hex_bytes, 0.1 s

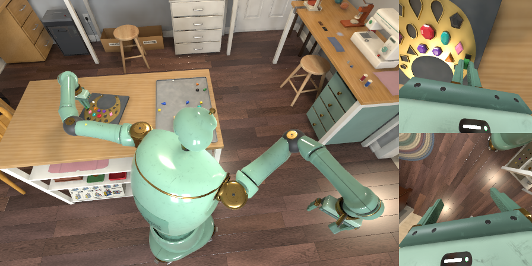R 474 816 156, 0 100 0, -83 0 56, 110. L -675 959 818, 2 100 2, -99 1 16, 11. Base. Camera 1009, 0 84 54, 100 0 0

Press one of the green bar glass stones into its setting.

8008008008008008000008078077FC7FF7FE7E4FFF800800800
